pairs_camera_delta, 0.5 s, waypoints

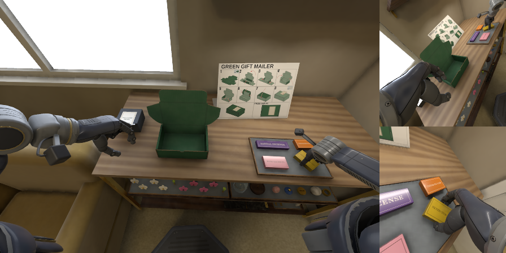R 534 152 680, 0 64 77, 86 -39 33, 50, tips 16 13 124, 23 78 125, 6 78 125, -10 41 61, -21 40 55. L -197 58 449, 19 61 76, -59 70 -41, 36, tips 16 -21 125, 24 -72 126, 6 -72 125, -10 -40 66, -21 -39 59. Base. Head -3 50. Camera 647, 0 -64 -77

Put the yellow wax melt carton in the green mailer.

R: position x=-27 y=-34 z=-34 rotation rx=+0.0 ry=-1.2 rz=-1.5 grip=-15 thumb thumb_x=+1 thumb_y=+17 thumb_z=-2 index index_x=-1 index_y=-10 index_z=-1 middle middle_x=+0 middle_y=-9 middle_z=-2 ring ring_x=+0 ring_y=+1 ring_z=-4 little little_x=-1 little_y=+1 little_z=-4 | L: position x=+0 y=+0 z=+0 rotation rx=+0.0 ry=+0.0 rz=+0.0 grip=+1 thumb thumb_x=+0 thumb_y=+0 thumb_z=+0 index index_x=+0 index_y=+0 index_z=+0 middle middle_x=+0 middle_y=+0 middle_z=+0 ring ring_x=+0 ring_y=+0 ring_z=+0 little little_x=-1 little_y=+0 little_z=+0 | base forward=+0 left=+0 turn_left=+0.0
